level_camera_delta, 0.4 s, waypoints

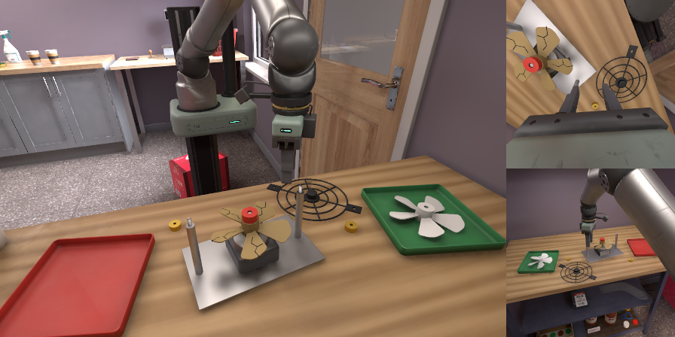R 61 273 460, 0 100 0, 23 0 97, 44. Base. Camera 1258, -2 50 86, 100 3 0

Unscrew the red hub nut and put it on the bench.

R445481433500578500500
